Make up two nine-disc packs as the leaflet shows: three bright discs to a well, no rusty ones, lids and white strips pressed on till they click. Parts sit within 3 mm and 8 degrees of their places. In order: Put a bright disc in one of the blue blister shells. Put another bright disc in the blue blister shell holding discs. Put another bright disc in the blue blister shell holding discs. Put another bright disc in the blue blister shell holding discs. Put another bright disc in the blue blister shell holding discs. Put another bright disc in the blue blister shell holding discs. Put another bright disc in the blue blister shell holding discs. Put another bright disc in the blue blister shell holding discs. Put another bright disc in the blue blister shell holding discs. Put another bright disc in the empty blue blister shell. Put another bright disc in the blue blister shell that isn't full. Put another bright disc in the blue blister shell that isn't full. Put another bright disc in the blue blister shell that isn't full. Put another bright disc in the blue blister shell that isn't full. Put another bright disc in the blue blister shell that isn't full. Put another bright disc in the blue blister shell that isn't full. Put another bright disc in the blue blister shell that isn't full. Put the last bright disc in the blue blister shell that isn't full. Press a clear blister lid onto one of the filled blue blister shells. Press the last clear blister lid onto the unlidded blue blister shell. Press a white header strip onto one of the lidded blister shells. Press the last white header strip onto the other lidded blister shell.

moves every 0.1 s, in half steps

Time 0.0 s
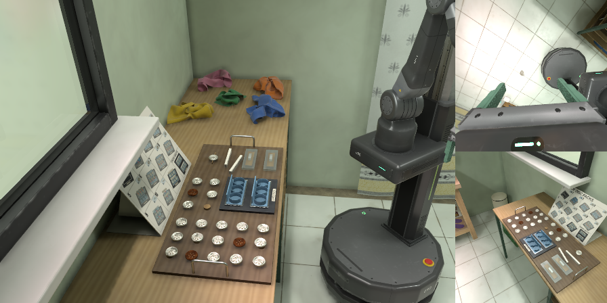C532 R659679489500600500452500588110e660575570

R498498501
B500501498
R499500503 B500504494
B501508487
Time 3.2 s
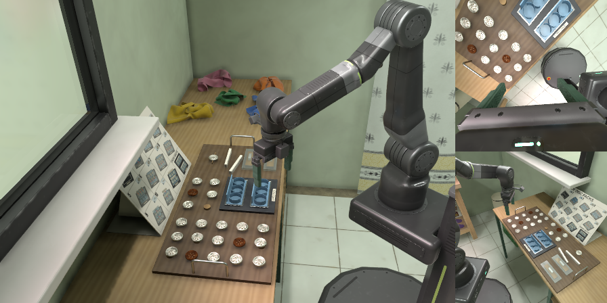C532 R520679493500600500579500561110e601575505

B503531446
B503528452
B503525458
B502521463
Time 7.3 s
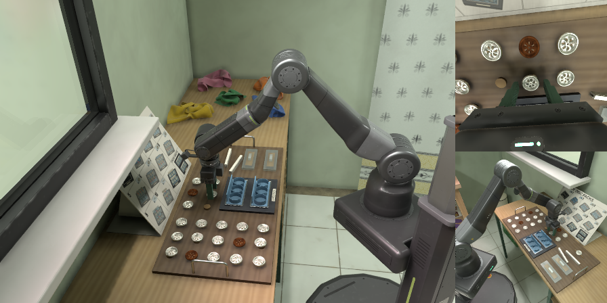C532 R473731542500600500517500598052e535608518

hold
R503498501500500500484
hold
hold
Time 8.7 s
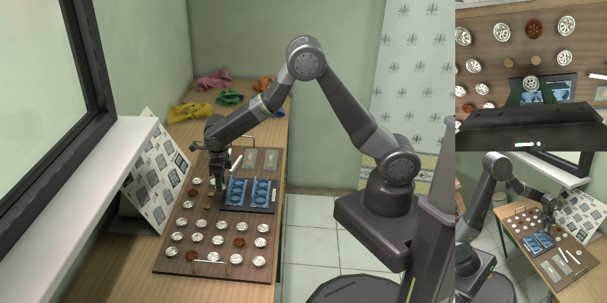C532 R482719536500600500517500598037e545598515

R575488468500498500500
R562516474
R543534481500500500500
R519536492
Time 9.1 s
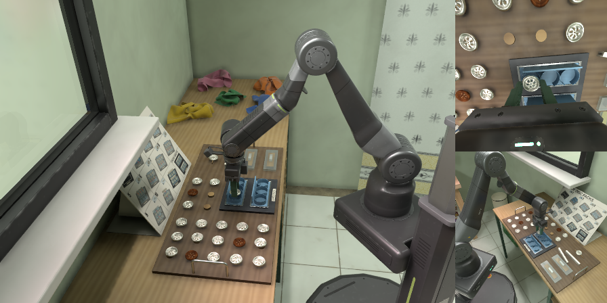C532 R494724531500600500517500599037e551593512

R502526499
R497514502
hold
hold
hold
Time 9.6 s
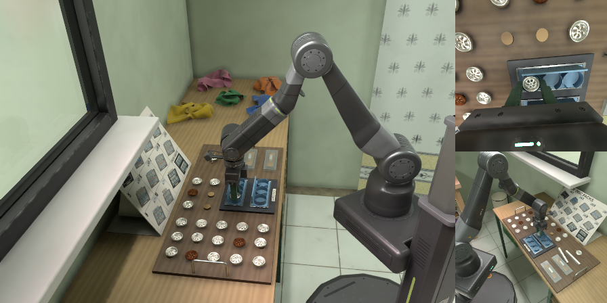C532 R493726531500600500517500599037e548595513

R502498499500500500515
hold
hold
hold
hold
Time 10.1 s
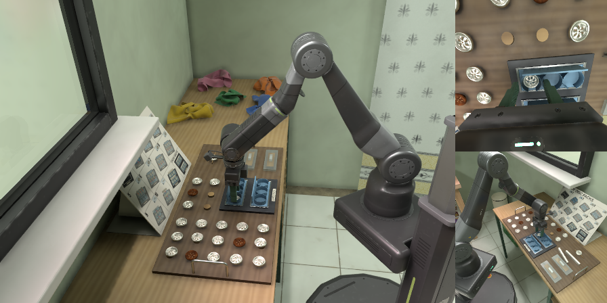C532 R493726531500600500517500599052e548595512

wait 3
R499478513
R494458528
R483458547
R467474560
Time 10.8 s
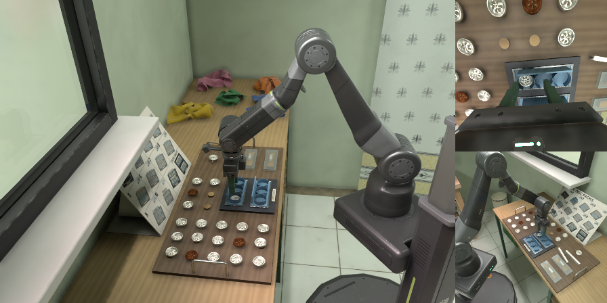C532 R491720537500600500517500599052e551593515

R454496571
R447510576
R447520573
R450524566
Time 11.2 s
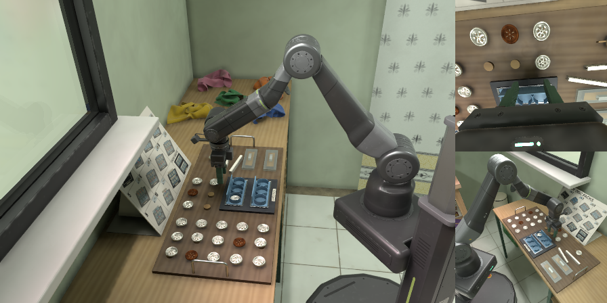C532 R480721553500600500517500599052e543601524

R463526549
R478524529
R492514513
hold
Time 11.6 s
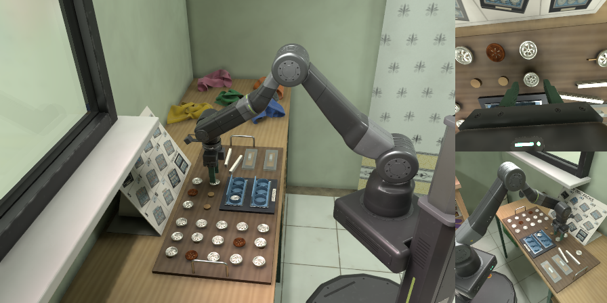C532 R474727560500600500517500599052e538608528

hold
hold
R502512499
R502528499
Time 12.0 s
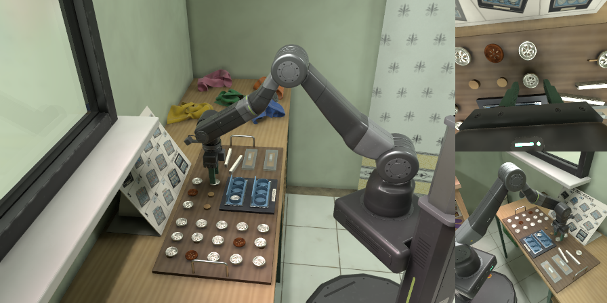C532 R474729560500600500517500599052e537608528

R502528499
R503518498
hold
R502500499
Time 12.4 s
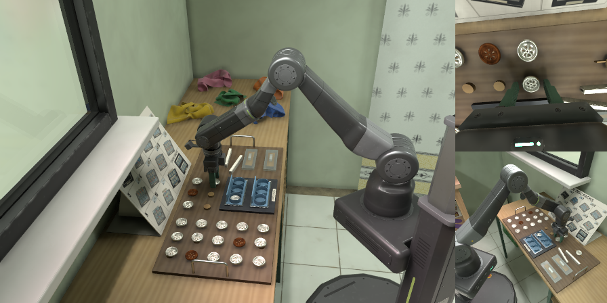C532 R474732560500600500517500599052e535611529

hold
R503498501500500500483
hold
hold
R502498499
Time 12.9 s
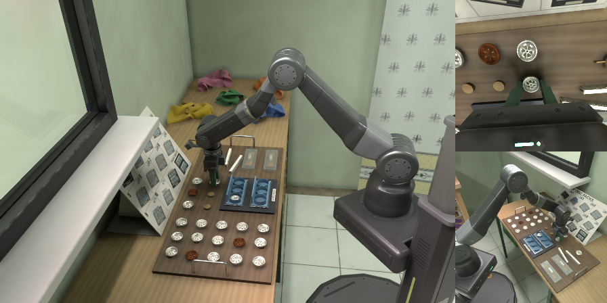C532 R474732560500600500517500599038e535611529

R506484494
R515462486
R533444471
R554438455
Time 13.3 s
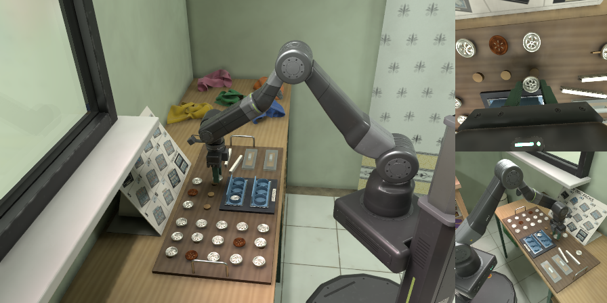C532 R479724556500600500517500599038e540605527

R569448445
R577470442
R571500448
R553526460
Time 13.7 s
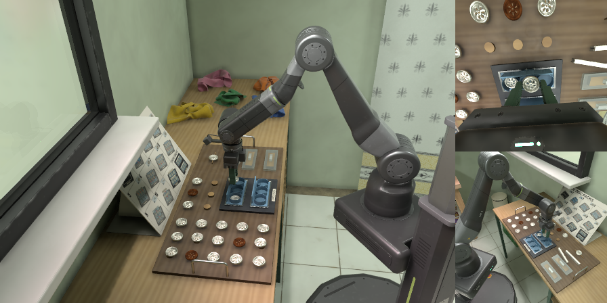C532 R494720544500600500517500599038e551594520

R530538476
R508534490
R497520499
R497508502
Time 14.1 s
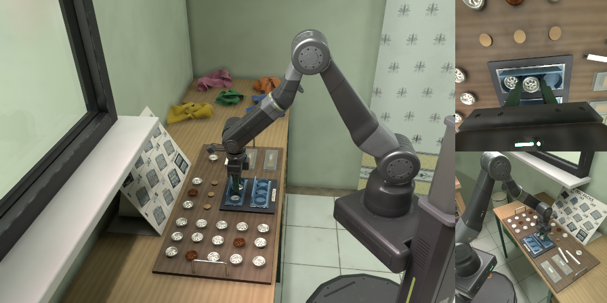C532 R495726542500600500517500599038e549595519

hold
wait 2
R503498501500500500514
hold
hold
